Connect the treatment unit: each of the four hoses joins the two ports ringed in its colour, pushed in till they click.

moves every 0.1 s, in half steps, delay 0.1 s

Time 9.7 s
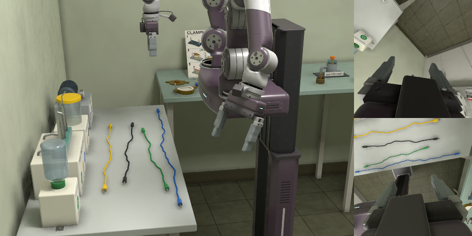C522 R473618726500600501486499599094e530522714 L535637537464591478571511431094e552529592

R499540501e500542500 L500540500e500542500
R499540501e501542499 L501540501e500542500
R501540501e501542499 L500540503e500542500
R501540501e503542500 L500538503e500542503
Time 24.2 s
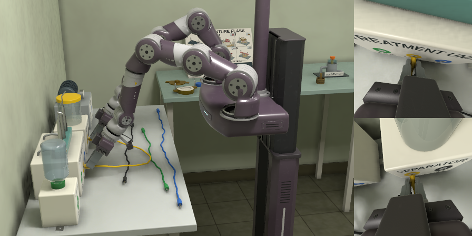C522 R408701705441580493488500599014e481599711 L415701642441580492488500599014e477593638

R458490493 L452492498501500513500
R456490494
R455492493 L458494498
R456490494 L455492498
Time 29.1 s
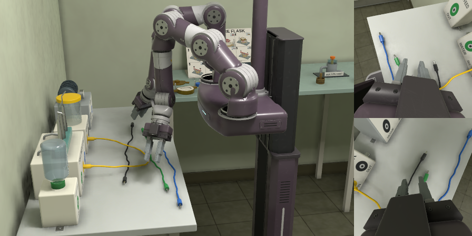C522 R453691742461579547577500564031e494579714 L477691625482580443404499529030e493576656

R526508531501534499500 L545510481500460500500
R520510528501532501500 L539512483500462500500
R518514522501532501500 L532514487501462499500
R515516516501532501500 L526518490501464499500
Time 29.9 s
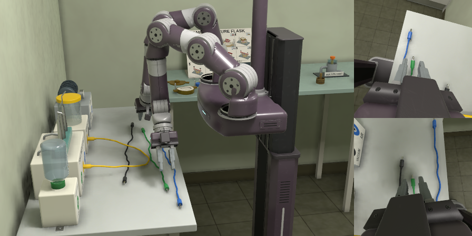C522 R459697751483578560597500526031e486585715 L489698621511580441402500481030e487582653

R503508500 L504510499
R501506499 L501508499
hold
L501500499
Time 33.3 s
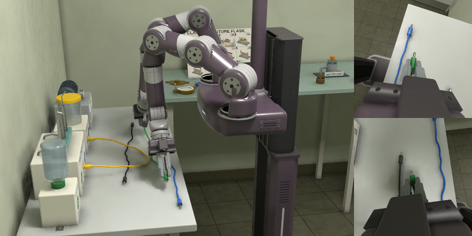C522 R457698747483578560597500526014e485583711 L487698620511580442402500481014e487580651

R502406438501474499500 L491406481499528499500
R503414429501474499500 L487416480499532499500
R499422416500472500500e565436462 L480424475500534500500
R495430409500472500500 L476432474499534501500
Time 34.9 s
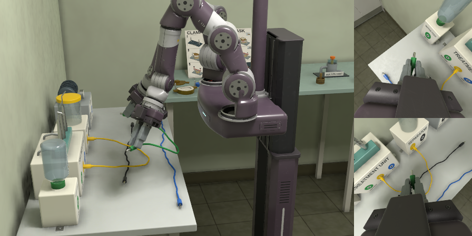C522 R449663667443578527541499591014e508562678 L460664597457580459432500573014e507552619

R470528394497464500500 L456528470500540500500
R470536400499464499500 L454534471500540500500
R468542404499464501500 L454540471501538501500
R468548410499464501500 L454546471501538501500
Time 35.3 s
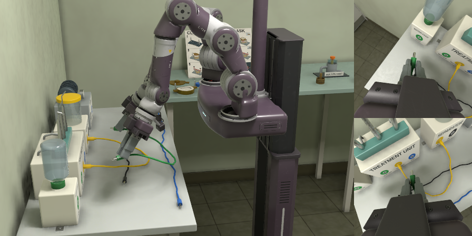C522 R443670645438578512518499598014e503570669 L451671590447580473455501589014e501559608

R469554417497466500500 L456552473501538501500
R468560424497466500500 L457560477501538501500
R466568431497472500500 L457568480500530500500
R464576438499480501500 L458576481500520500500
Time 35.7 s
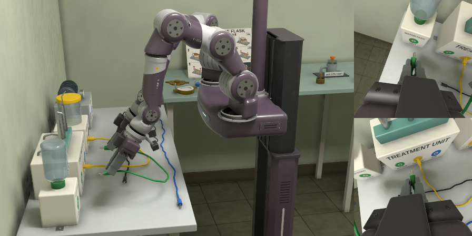C522 R436682628437578497495499600014e498583661 L441682584441580489481500598014e493571597

R468574453499488501500 L462572486501510501500
R474566469 L471564492501504501500
R482548484 L479550498
R487534495 L486534502
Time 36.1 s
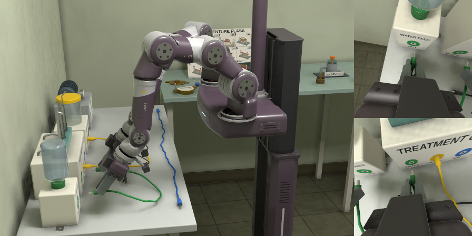C522 R430696619438578493488499599014e493598656 L434697580441580493488500599014e486585592

R492520500 L493520504
R496512501 L497510503
hold
L501500501
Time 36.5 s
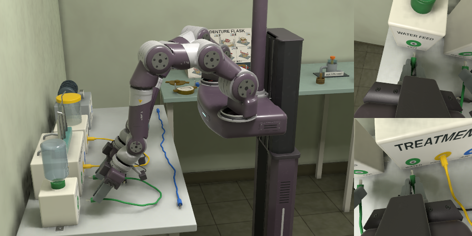C522 R428701618437578493488500599014e492601656 L432701580441580493488500599014e484588592

hold
hold
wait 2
R503498503 L501496504
R503498506 L500496506
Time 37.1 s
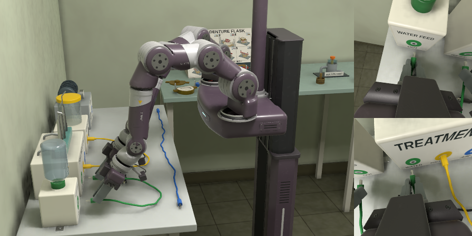C522 R428701618437578493488500599014e492601656 L432701581441580493488500599014e484588592

hold
hold
hold
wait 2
R503498503
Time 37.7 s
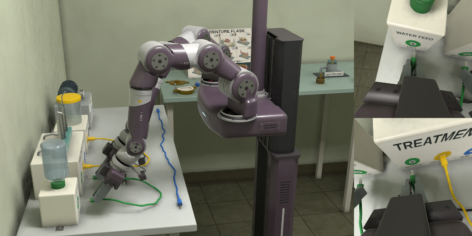C522 R428701619437578493488500599014e492601656 L432701581441580493488500599014e484588593

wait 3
R491498505 L495496494
R481498509 L486496488
R477498508 L482496489
R477498505 L482498495
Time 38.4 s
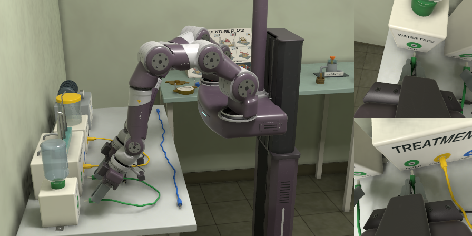C522 R425701620437578493488499599014e490602657 L430701579441580493488500599014e484589592

R483496502 L485496498
R489498502 L487496501
R489496500 L490498501
R489498500 L490498501
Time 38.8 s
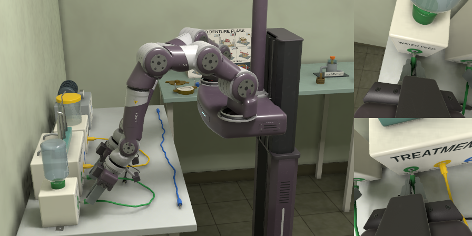C522 R422701620437578493488500599014e488603657 L426701578441580493488500599014e483589592

hold
hold
hold
R487496501 L487496501500500503500
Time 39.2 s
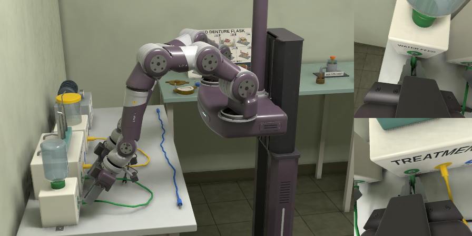C522 R421701619437578493488499599014e487603657 L425701578441580493488500599014e483590592

R477496499499500501500 L477494499498500504500
R472494499497500506500 L473492498498500507500
R470494497497500508500 L469492496
R468492497 L468490497498500510500
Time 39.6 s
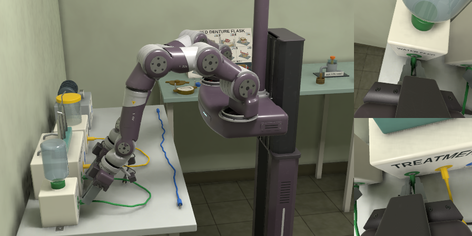C522 R419701619437577492487500599014e486605658 L424701578441580493488500599014e482591592

R463492496498502507500 L463490496
R463494496498502507500 L461490496
R463494496 L459490494
R463496496 L456492494
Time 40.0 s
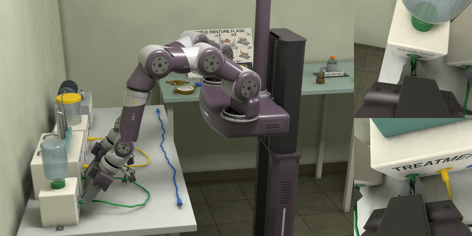C522 R418700619437577492488500599014e485606657 L423701578441580493488500599014e482592592

R462496494
R461494496 L454490494
R461492496 L454488494
R459492494
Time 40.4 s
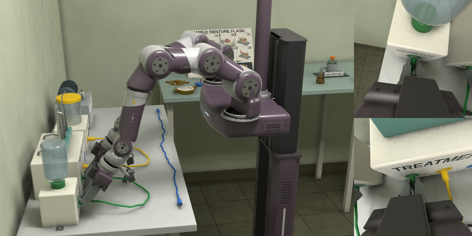C522 R418700619437578492487500599014e485606658 L423701578441580493488500599014e481592592

R458494496
L458490496
hold
R461494496498502510500
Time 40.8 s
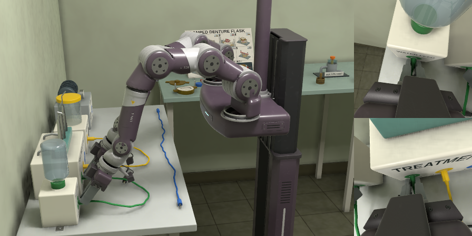C522 R417700619438578492487500599014e484606658 L422701578441580493488500599014e481592592

hold
hold
R476496498500502506500 L476492498498500507500
R492498500500502503500 L492496500498500504500
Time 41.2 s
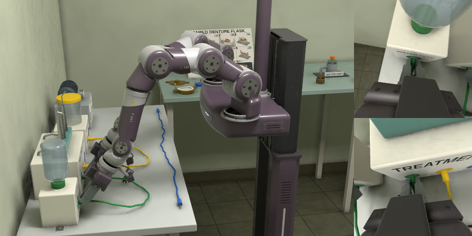C522 R417700619437578492487500599014e485606658 L422701578441580493488500599014e481592593

R501498501499502501500 L501498501500500503500
R508500503500500500500 L508498503
L510498505500500500500
hold
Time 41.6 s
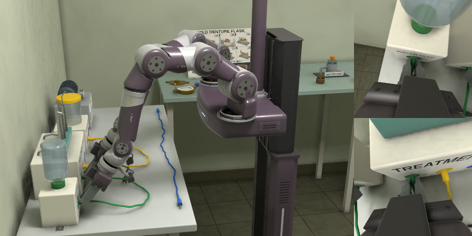C522 R417700619437578492487500599014e486604657 L422701578440580492487500599014e482590592

hold
R504496502500500500500 L504496502500500500500 B500500500
hold
hold
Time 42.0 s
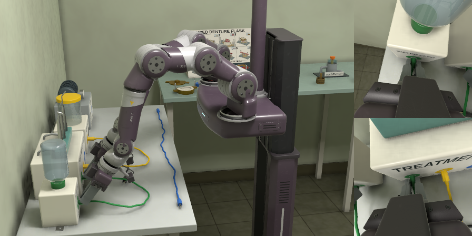C522 R417700619437578492487500599014e486604657 L422701578440580492487500599014e482590592

hold
hold
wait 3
R503496503500500500510 L503496503500500500510
hold
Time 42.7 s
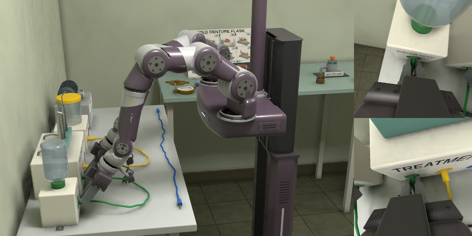C522 R417700619437578492487499599015e486604657 L422701578440580492487500599014e482590592

R503498503
R511502503 L511502503
R528508504500500497500 L527506505
R541510506 L541508506
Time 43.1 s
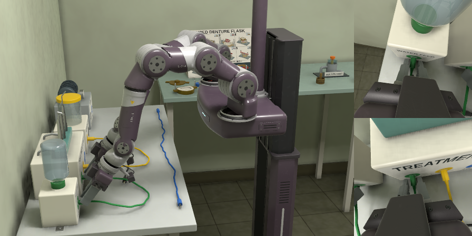C522 R419701619438578493487499599024e487603657 L424702578440580493487500599024e482590592

R544510506499502496500 L541506506
R538508506 L537508507500502497500
R530506505500500497500 L530506505
R520504506 L520504504500500500500
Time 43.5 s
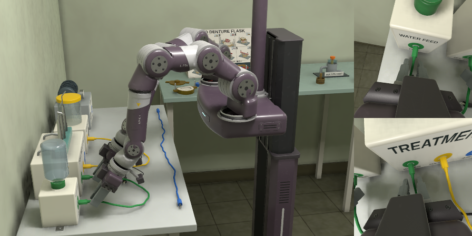C522 R427703620440579493488500599024e490602656 L431703579441580493488500599024e484590591

R510502505
hold
R501498501500500500476 L501498501500500500476
hold
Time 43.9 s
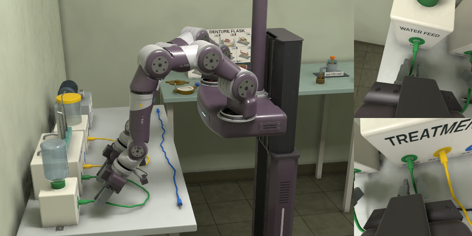C522 R429704620440580493488500599024e490602656 L433704579441580493488500599019e484590591

hold
hold
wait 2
R493498501 L492496500
R483496499499500501500 L482496501499500501500
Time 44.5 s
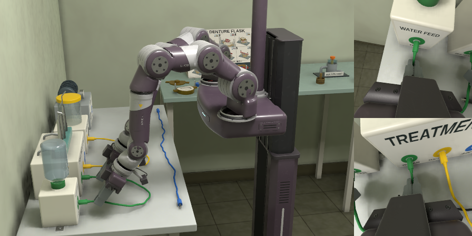C522 R428704620440580493488500599005e490602656 L433704579441580493488500599005e484590591

R476494498498500504500 L475494499497500506500
R469494496498500507500 L468492494497500508500
R465494494497500508500 L462492494498500510500
R461492493 L459492494498500510500
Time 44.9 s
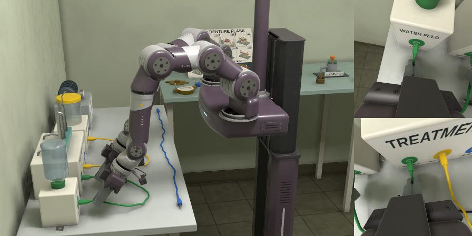C522 R427704620439579493488500599005e489604656 L432704579440580493488500599005e483592591

R458492493 L456490494498500510500
R458492493498502507500 L456490494
R459490491 L456490494
R459490491 L456490494
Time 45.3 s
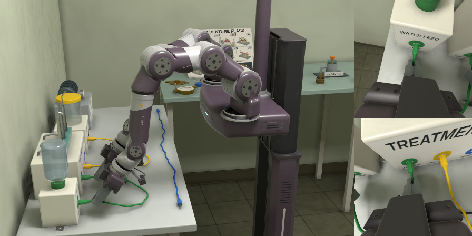C522 R426703620439579493488499599005e488604656 L431704579440579493488500599005e483592591

R459494491495500507500 L456492494
R459496491 L458494496
hold
R463492493 L462492494
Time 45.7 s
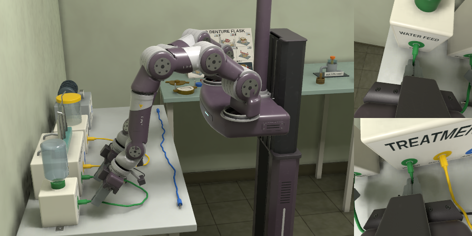C522 R426704620439579493488500599005e488605656 L431704579440579493488500599005e483592591

R475494493498500504500 L475494496500500506500
R489496497499500501500 L487496501500500503500
R500498497500500500500 L500498503500500500500
R508498500500500500500 L508498503499500499500
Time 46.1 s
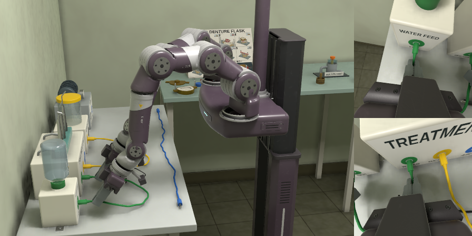C522 R428704620440580493488500599005e489603656 L432704579440580493488500599005e483591591

R507498502500500500500 L507498502
hold
L503498503
hold
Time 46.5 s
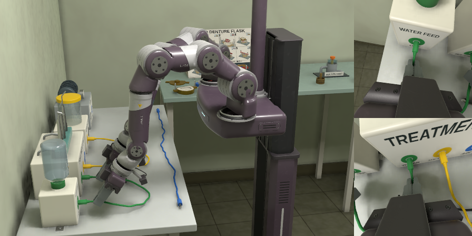C522 R428704620440580493488500599005e490602656 L433704579441580493488500599005e484590591

R501498501500500500525 L503498503500500500525
R501498501
hold
hold
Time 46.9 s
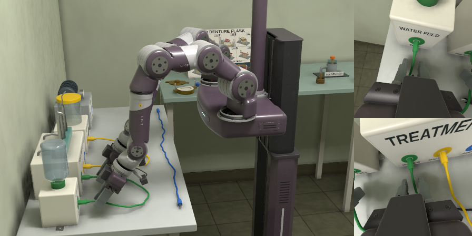C522 R429704620440580493488500599030e490602656 L433704579441580493488500599030e484590591

R501496504 L501496501
R504494513500504500500 L506490503
R506490524500510500500 L511482503
R510484540500518500500 L521474505
R513478556500526500500 L528468504500498500500
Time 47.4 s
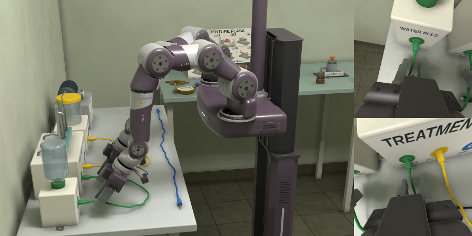C522 R429703623440580496493500600030e490599657 L434702579441580493488500599030e485587591

R516476573500532500500 L534466504500490500500
R521476587500538500500 L539466504500480500500
R520478593501540501500 L538470503500472500500
R522480594501540501500 L535476500499466501500
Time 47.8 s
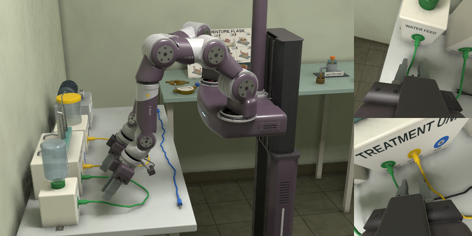C522 R432698638441580510517501599030e491592661 L442695580442580487478500598030e489580594

R523482593501540501500 L533482500497462500500
R523484593500540500500 L530484500497460500500
R525488594501540499500 L527488500500460500500
R523488593501540499500 L523488501499460501500
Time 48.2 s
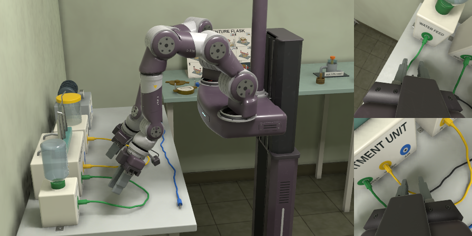C522 R436695657446580525543501590030e490587666 L448692579447580471453500588030e489577601

R525490592503540500500 L520492501497460500500
R525492589501540501500e492490529 L518494499497460500500
R523494587501538501500e490494531 L517496498500460500500
R522494583500538500500e490494534 L516496499500462500500
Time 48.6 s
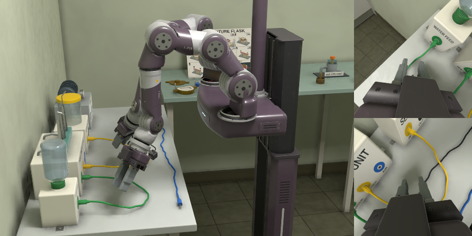C522 R440693676455580540567501575030e489584672 L452691579457579457430501571030e488576607

R524496579500538500500 L513498499499460501500
R523500574501538499500 L511500500497460500500
R521500573501538499500 L511502500497460500500
R520502569500536500500 L510504499499462501500
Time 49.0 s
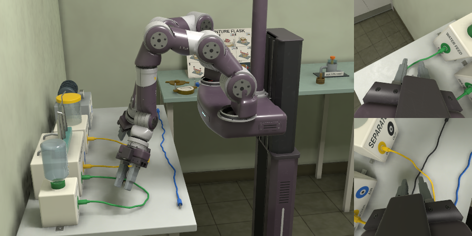C522 R444693692468580550584500554030e486583679 L454691579471579446413501548030e485577613

R522504565501536501500 L510506499499460501500
R522506559501536501500 L508510500500460500500
R519508553501536499500 L508514500500460500500
R517510547501536499500 L507516499499460501500
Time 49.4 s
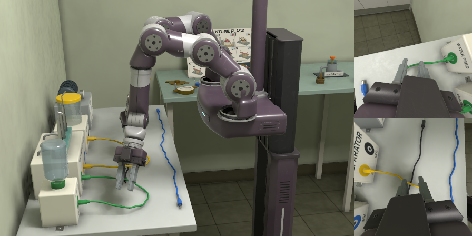C522 R448695705481580557595501530030e481584685 L456693579487579440402500522030e481581615

R514512533500532500500 L507518499499466501500
R510512523501526501500 L507518502500474500500
R508510514500518500500 L507516502500482500500
R507508507500512500500 L506514500500488500500
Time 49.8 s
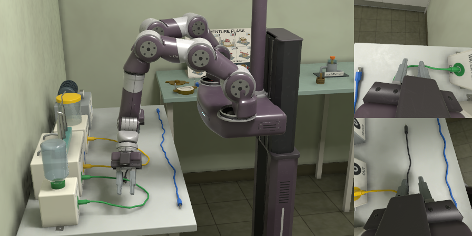C522 R450697712494580560600500509030e478587688 L457697579501578438400500499030e478586616

R506506503 L503512500499492501500
R501504501 L501508499
L501504499500500500500
hold
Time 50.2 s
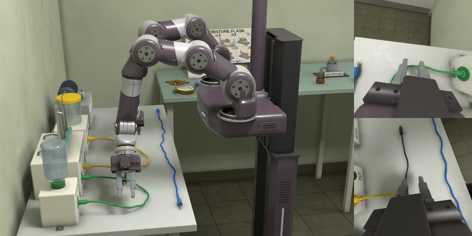C522 R451699713497580560600500505030e477589688 L457699578503578438400500494030e477588616

L501498501
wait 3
R503500500
L503500500
hold
hold
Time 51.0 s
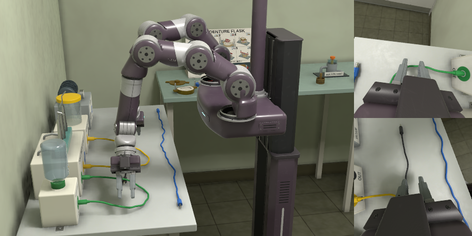C522 R451699713497580560600500505030e477589688 L457700578503578438400500495030e477588616

hold
B500497500
B500487500
R501498501 B500474500
L501494507 B500460500
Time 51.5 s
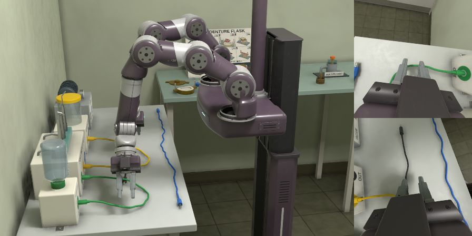C522 R451699715497580560600500505030e476589693 L457700581503579438400500495030e476588621

B500449499
B500441499
B500436499
B500437500
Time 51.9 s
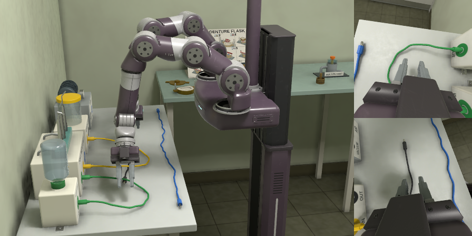C522 R448699738497580560600500505030e473589716 L453699604503578438400500495030e473588645

B500439500
B500445500
B500454499
B500465499
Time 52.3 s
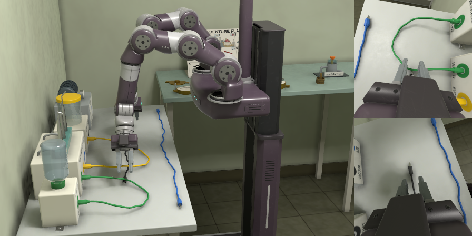C522 R445699763497580560600500505030e471589739 L450699628503578438400500495030e470588667

B500480500
hold
hold
hold
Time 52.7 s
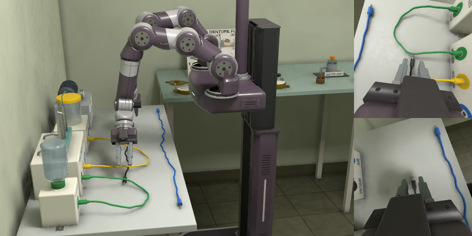C522 R444699770497580560600500505030e470589744 L449699635503578438400500495030e469588672

hold
hold
hold
hold
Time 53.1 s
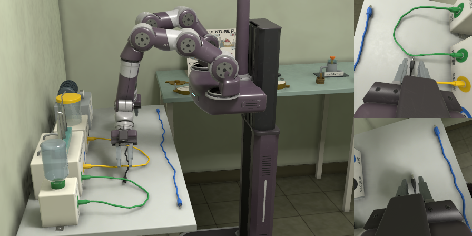C522 R444699769497580560600500505030e470589744 L450699635503578438400500495030e470588672

hold
hold
hold
hold
